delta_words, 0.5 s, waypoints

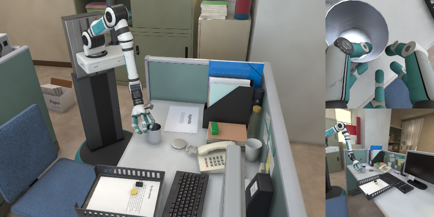R -137 931 1236, 18 77 -61, -98 21 -1, 45, tips 0 -35 147, 27 -8 147, 16 23 147, -17 22 146, -29 -10 147. Camera 999, -2 54 84, 100 3 0

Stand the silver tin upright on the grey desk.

R up 8 open 3t500502500i503499500m502502500r499504500l499500500
